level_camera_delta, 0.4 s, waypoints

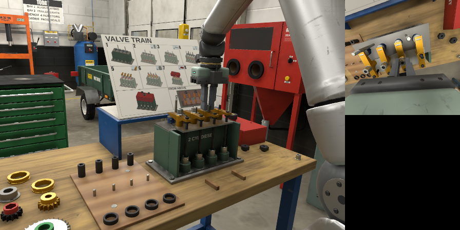R 119 179 795, 0 100 0, 91 0 41, 16. Base. Camera 366, 1 26 97, 100 -4 0

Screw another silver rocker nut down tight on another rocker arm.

R500500500500599500484 B500500500
